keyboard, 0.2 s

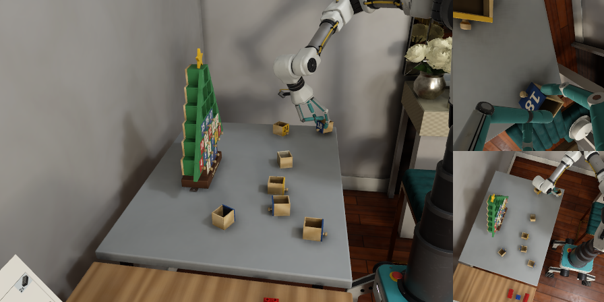R 319 616 1344, 45 87 21, 79 -50 36, 45, tips 0 30 179, 25 13 202, -26 13 201. Camera 653, -2 47 88, 100 5 0

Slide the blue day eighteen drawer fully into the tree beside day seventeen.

> a5 r18 s4 i4 e7 j4 x15
